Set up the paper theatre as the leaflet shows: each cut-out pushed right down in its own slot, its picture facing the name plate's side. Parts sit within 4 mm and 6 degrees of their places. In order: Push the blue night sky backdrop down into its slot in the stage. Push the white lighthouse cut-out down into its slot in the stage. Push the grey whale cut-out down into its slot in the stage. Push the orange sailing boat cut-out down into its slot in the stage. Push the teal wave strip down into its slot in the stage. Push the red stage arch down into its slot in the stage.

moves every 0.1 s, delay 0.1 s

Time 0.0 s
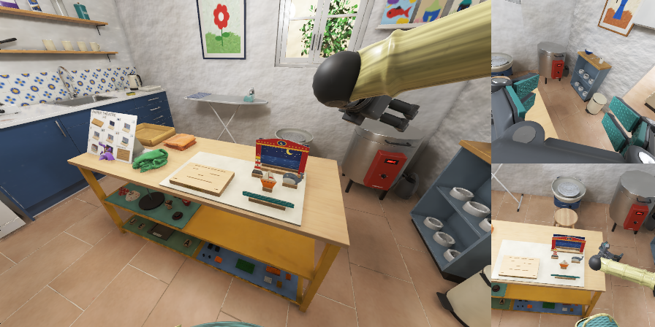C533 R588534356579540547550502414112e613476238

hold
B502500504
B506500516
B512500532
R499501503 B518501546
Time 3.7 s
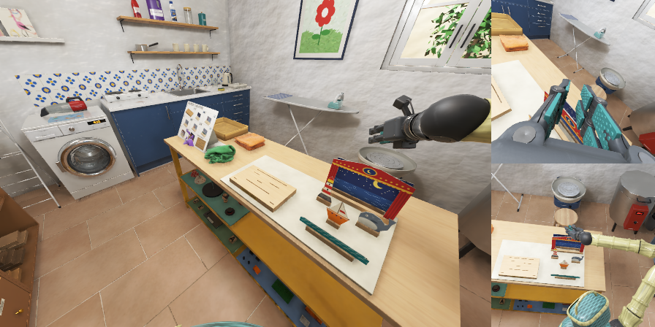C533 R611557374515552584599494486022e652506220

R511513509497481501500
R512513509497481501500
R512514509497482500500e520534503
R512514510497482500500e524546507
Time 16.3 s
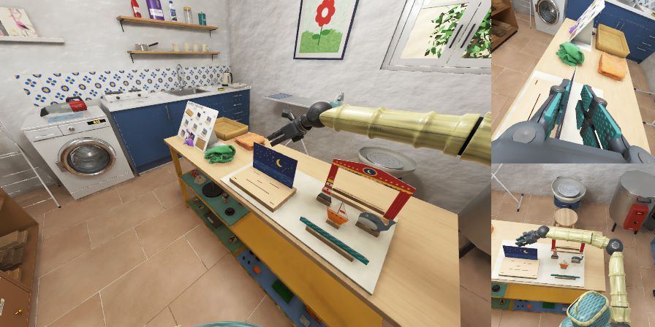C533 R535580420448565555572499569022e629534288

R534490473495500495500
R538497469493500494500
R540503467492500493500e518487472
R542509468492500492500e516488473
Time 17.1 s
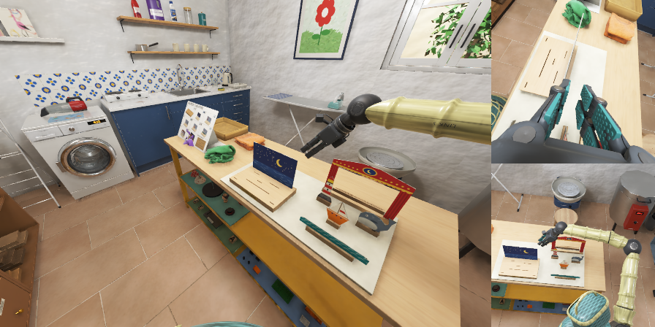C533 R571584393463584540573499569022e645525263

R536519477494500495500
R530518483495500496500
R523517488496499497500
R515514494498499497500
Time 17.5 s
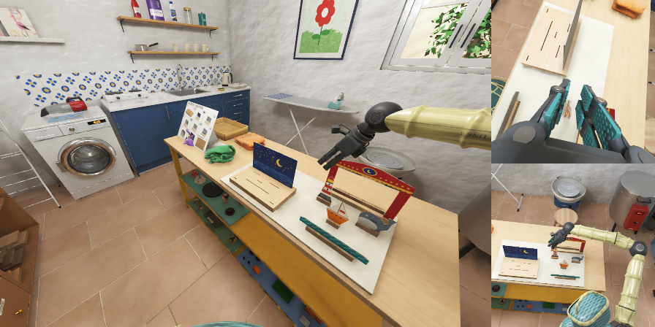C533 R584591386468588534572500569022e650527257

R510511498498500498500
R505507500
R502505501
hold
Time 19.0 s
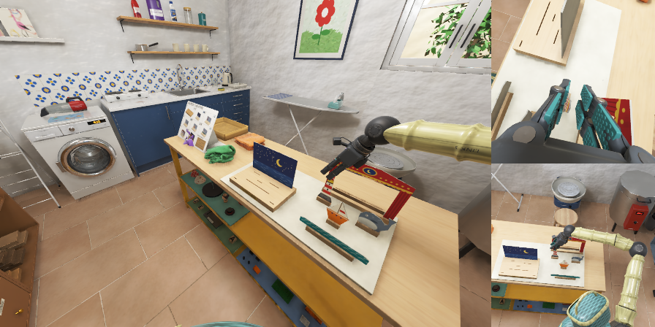C533 R587603385469590532572500569022e652532258

R499513500
R499509500
R499505500
R500502500
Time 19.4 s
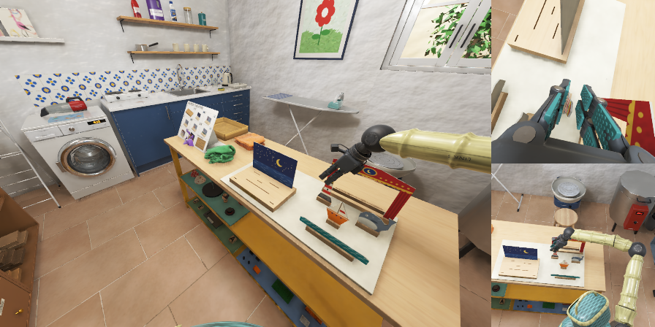C533 R587608385469590532572500569022e652533259

hold
hold
hold
R500500500500500500478
hold
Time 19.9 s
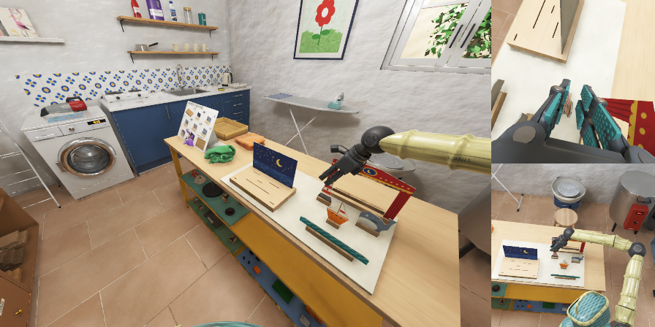C533 R587608385469590532572500569022e652534259

hold
hold
hold
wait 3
R499494500
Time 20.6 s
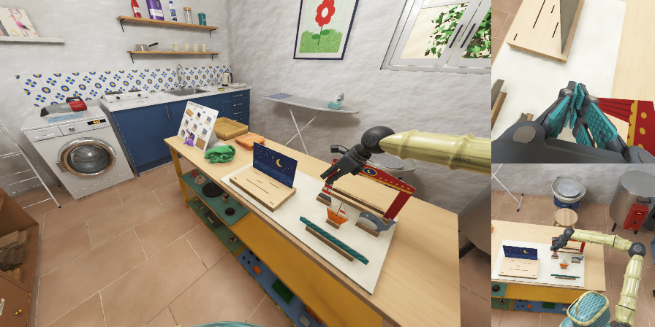C533 R587608385469590532572500569002e652534259

R499489500
R499486500
R498486500
R494484500
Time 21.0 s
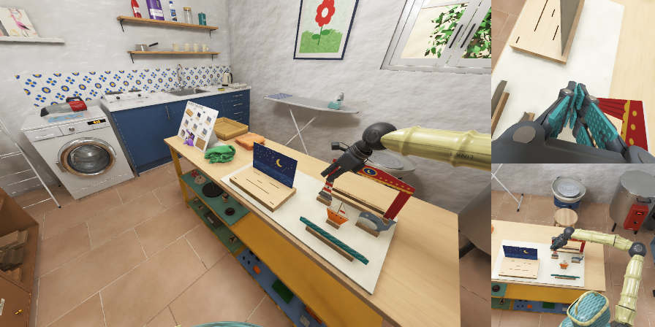C533 R587605385469590532572500569002e652532259

R487482500
R476481501
R467480503
R459481505501500499500e478479515
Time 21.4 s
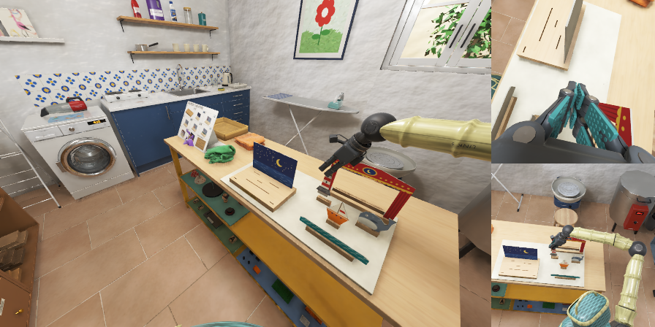C533 R581597386469590532572500569002e649528259

R454482507e475478518
R451484510e473482522
R452487514
R453491519
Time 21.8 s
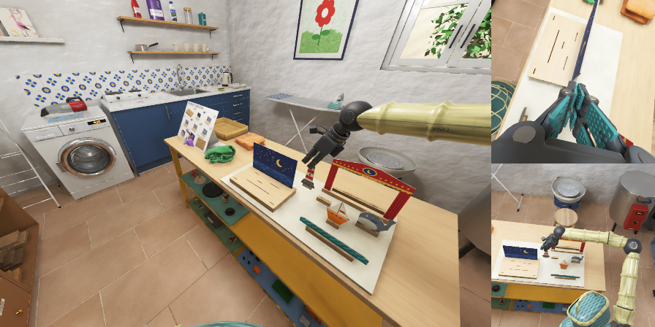C533 R560589389470590533572499569002e636519270

R455494524501500500500
R458498529
R460501532
R463505534501500499500e463505533
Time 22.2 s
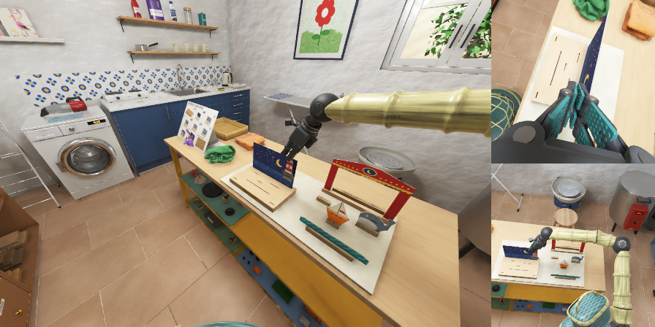C533 R543587399471590533572498569002e625518281

R465508536e461507533
R466510537e462512533
R467512537e463515532
R470515535502500500500e466517528
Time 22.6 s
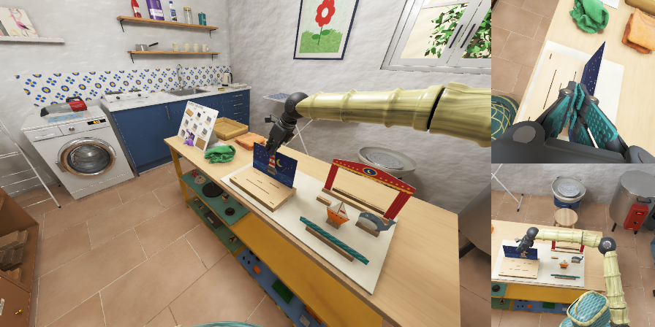C533 R527590414471590533572498569002e609522296

R474516531
R481516524
R487515518
R493514511
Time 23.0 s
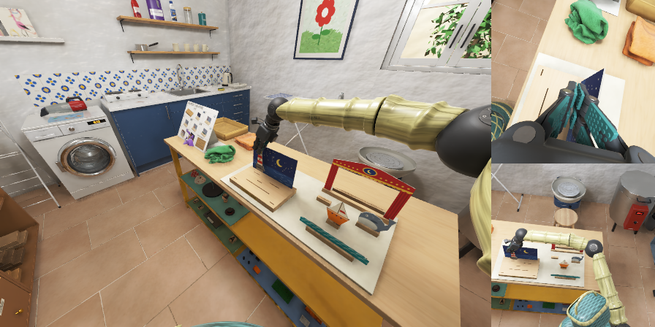C533 R516596427471590533572497570002e595530307

R497511506
R499507503
R500505501
hold
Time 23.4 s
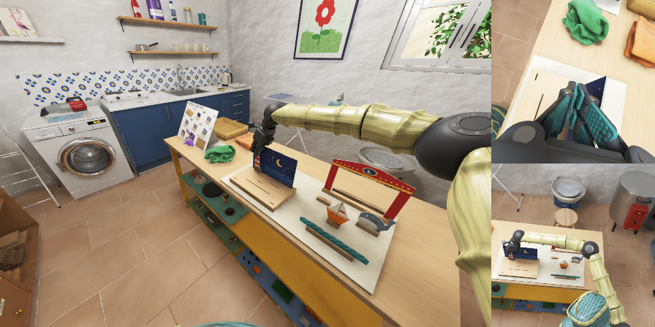C533 R513601431471589534572497569002e592533310

hold
hold
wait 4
R500501500
R500503500
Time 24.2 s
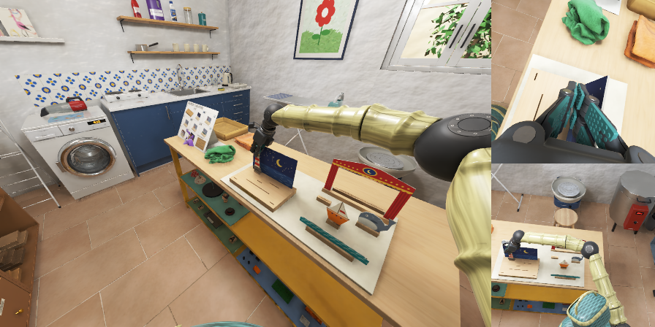C533 R514602431471589534572497569002e592534310

R500504500
R500504500
R500505500
R500505500
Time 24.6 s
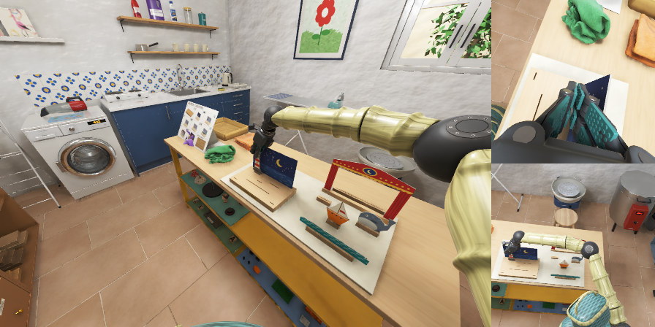C533 R514604431471589534572497569002e592534310

R500503500
hold
hold
R500503500
R501505500
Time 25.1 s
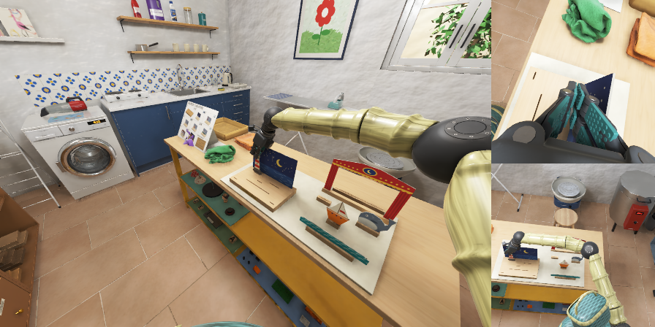C533 R514605431471589534572497569002e593535310

R501506500
R501505500
R500503500
R500502500500500500500
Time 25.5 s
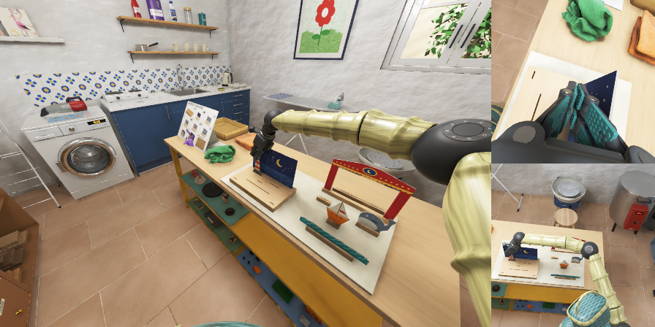C533 R514607431471589534572497569002e593536311

hold
hold
R500501500500500500514
R500500500500500500503
hold
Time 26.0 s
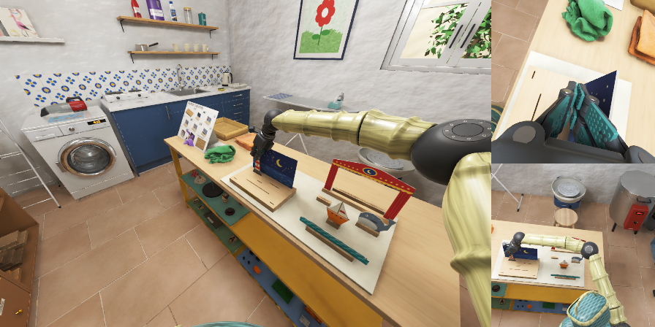C533 R514607431471590534572497569008e593536310

hold
hold
hold
R500496500
R499492500
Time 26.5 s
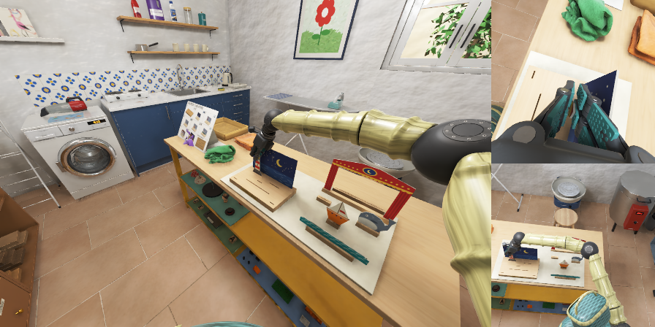C533 R514607431471590534572497569008e593536310

R499486500
R499481499
R500479499
R499481499e496490497
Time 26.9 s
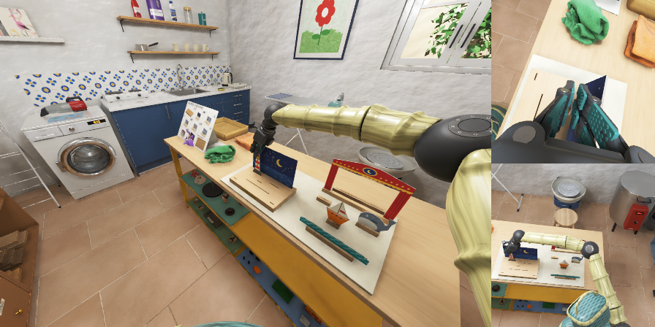C533 R514601431471589534572497569008e593534310

R499486500
R499491500
hold
hold
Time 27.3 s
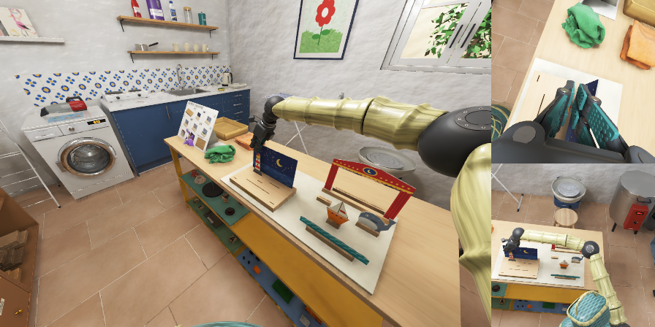C533 R514595431471589534572497569008e591531309

hold
hold
hold
hold
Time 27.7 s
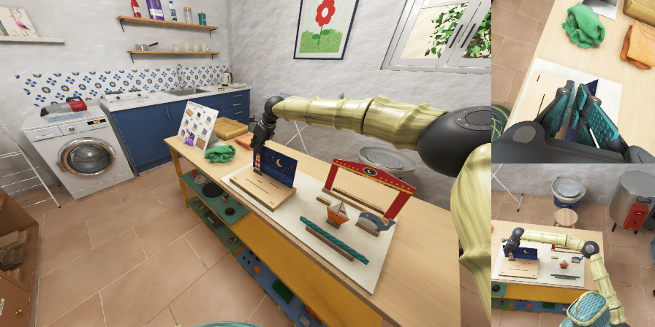C533 R514595431471590534572497569008e591531309

hold
R503497495500500500514
R507495490
R513495483501500501500
R518496478
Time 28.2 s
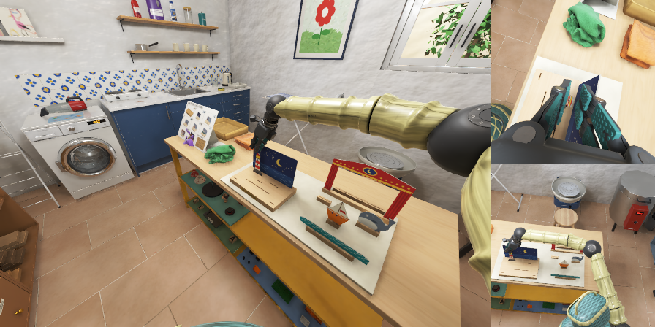C533 R517594427471589535572497569022e597528305

R523497471501500502500
R526497465501500502500
R530497462502500502500e542485466
R532498460502500503500e543487463
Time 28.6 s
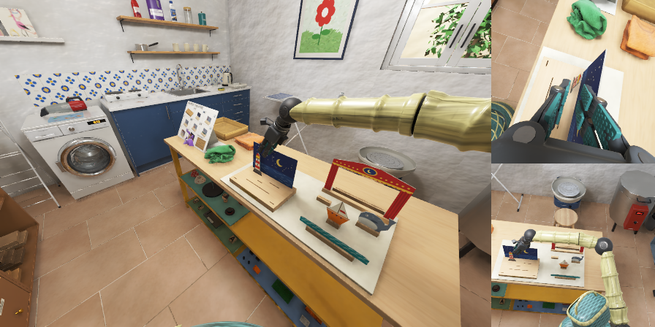C533 R526593415469588537572497569022e608524297

R533498459502499503500e544491461
R534499460502499504500e544496460
R534500461502500504500e543499459
R535500461503500504500e542502457
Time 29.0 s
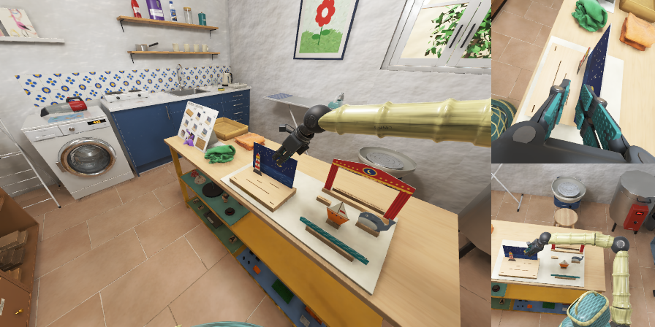C533 R540592397464584541572497569022e627519280

R535499461503499504500
R536500462503499504500
R538501464503500504500
R539501466503500504500
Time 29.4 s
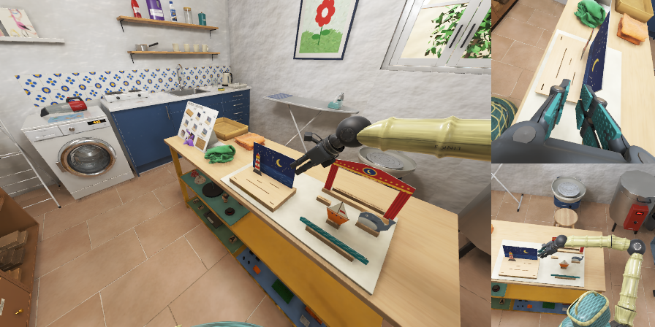C533 R555592380460579545572498569022e644521261

R541502469503500504500
R544503472503499504500
R546505476502499504500
R547507479502500504500
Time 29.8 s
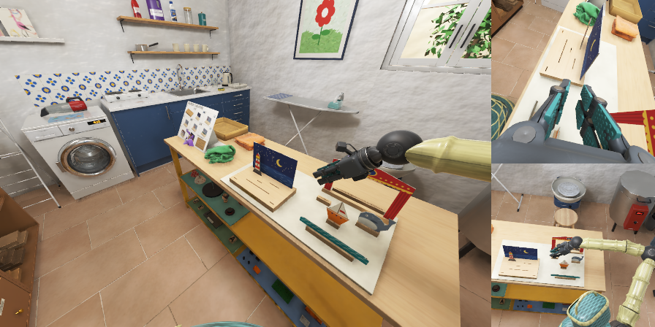C533 R574593367455574549572498569022e660530240

R547509480503500503500
R546510480503500503500
R545512478503500503500
R544514477502500503500
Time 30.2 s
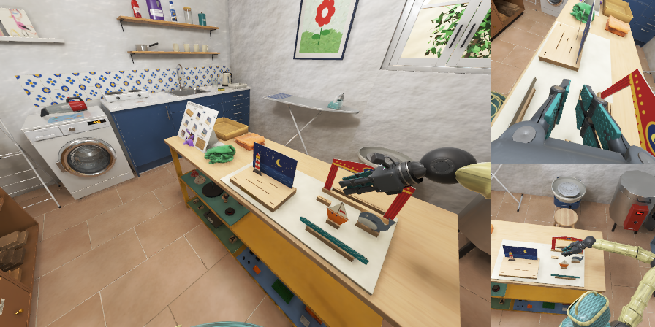C533 R594597358451570553573499569022e671544221

R540515477502500503500
R536515479502499502500
R528516484
R521516489500500501500
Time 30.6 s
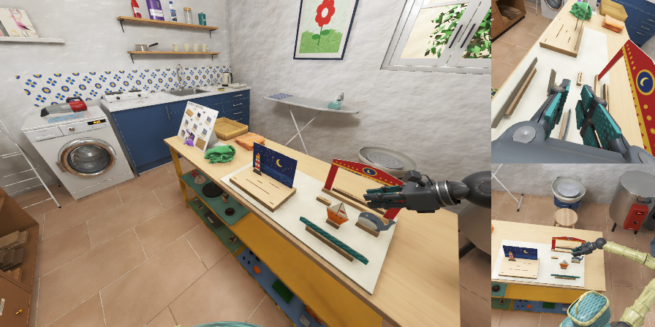C533 R611603349449566555572499569022e676556204

R514514495
R508510498
R504507500
R502504501501500500500
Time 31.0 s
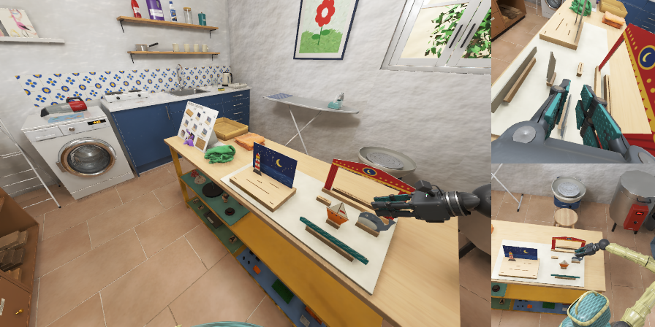C533 R616609346448565555572500569022e677562199

hold
hold
R499500500
hold
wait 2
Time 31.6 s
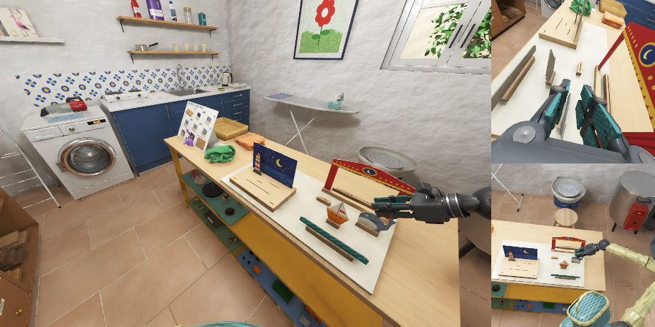C533 R617610346448565555572499569022e677563199

R499503500
R499507500
R500513500
R500517500
R500519500
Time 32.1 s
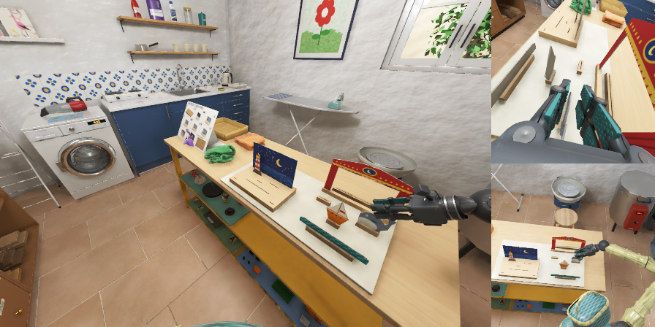C533 R617613346448565555572499569022e677564199

R499519500
R499518500
R499515500
R500510500
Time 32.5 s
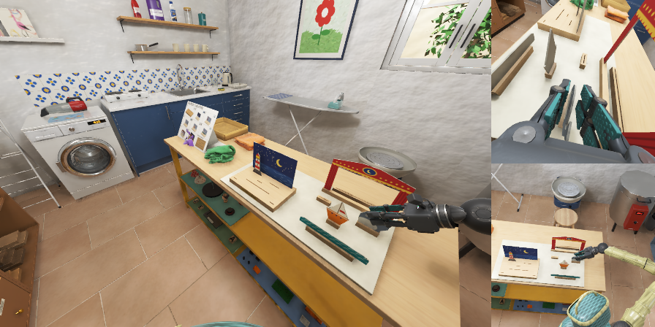C533 R616621346448565555572500569022e678567200

R500506500
hold
hold
hold
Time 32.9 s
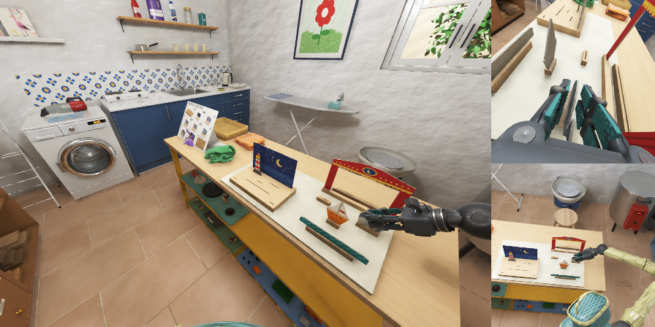C533 R617624346448565555572499569022e678568200

R499500500500500500478
hold
hold
hold
hold
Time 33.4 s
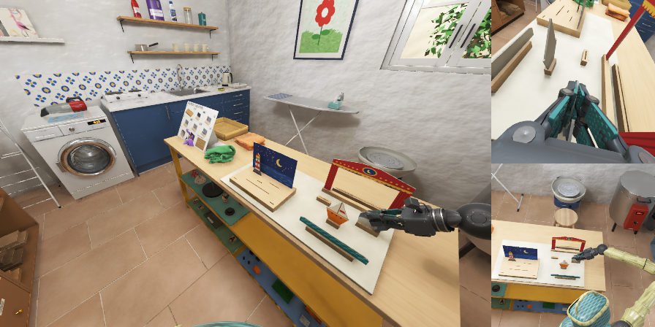C533 R617624346448565555572499569002e678568200

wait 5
R500494500
R500489500
R499486500
R497486502
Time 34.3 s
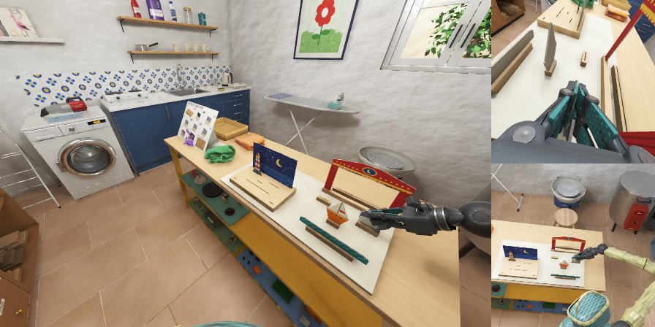C533 R617622346448565555572500569002e678568200

R491486506
R483487511e497484516
R475487516e496482523
R468486520500500499500e495483529
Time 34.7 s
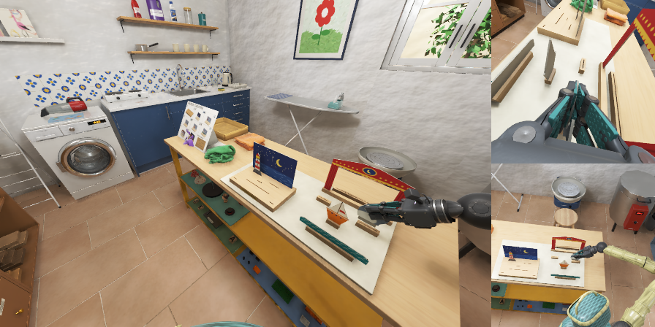C533 R612616350448565555572500569002e677561206

R462485524e493481535
R458484527e490478540
R456485528e488477542
R455486528e485476543
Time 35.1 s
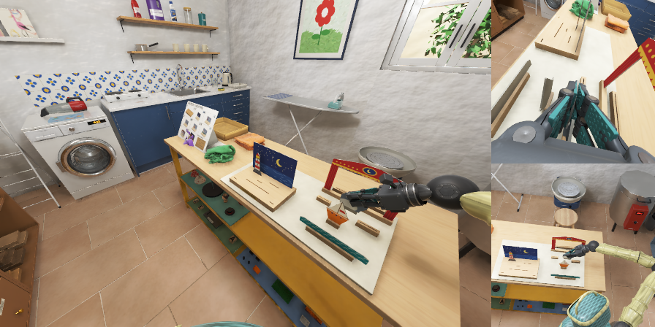C533 R597610359448565555572499569002e674555218

R456488528501500500500
R455490528
R454492528501500499500
R454494529
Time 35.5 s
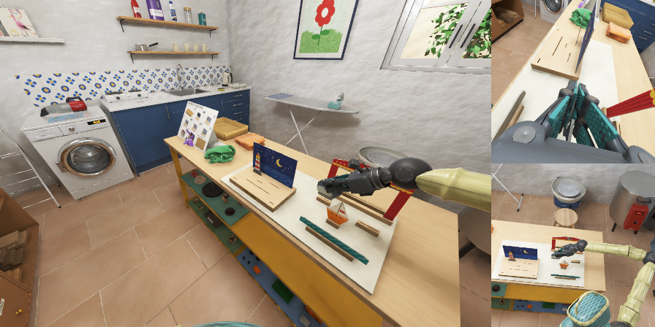C533 R578605371448565555572499569002e667545237

R455498530
R456503530501500500500e470481544
R457506530
R457509531
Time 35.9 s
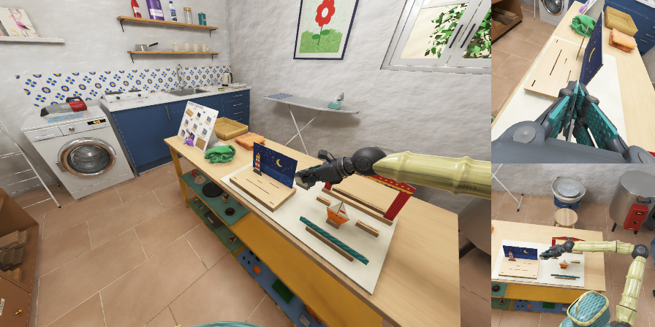C533 R559604384448565555572498570002e655536257

R461513531501501500500
R466516529
R473517523
R481518518501500499500
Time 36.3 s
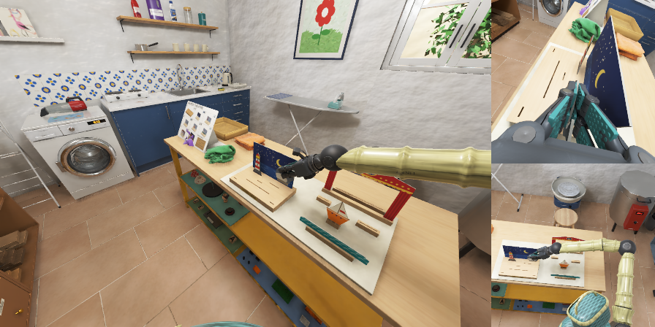C533 R542610397449565556572498569002e641534275

R490516512
R496513506
R499508503
R500505501e497499502
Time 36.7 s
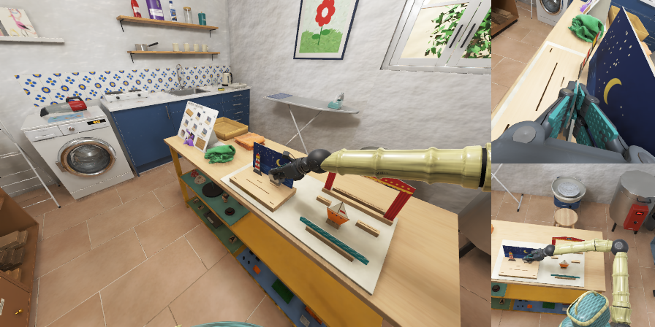C533 R536616402449565556572497569002e635535282

Re498498501
hold
hold
R500500500
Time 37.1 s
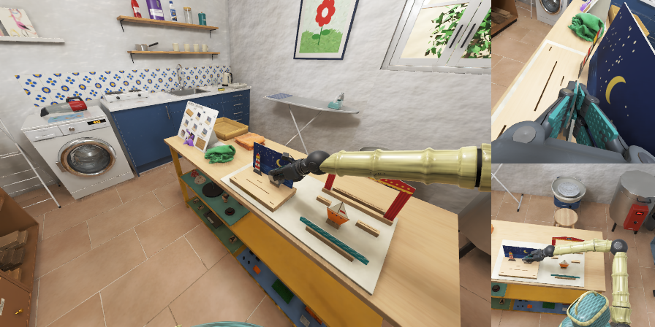C533 R536618403449565556572496569002e634535283

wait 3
R500501500
R500503501
R500504501
R500505500
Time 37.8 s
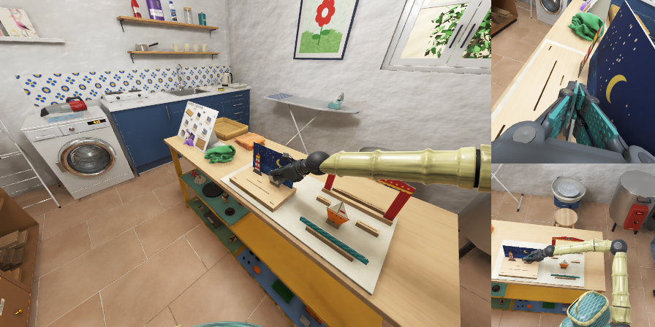C533 R536619403449565556572496569002e634536283

R500505500
R500505500
R500504500
hold
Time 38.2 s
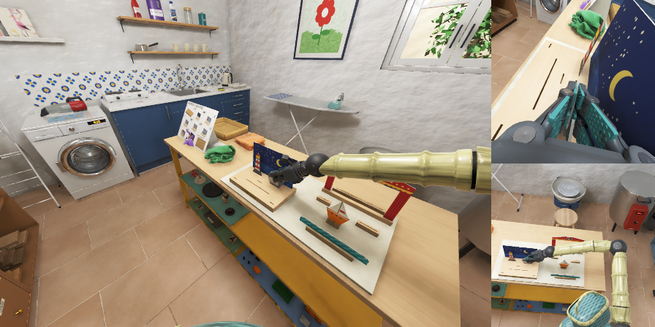C533 R536621403449565556572497569002e634537284

hold
hold
R499502500
R500505500
R500506500
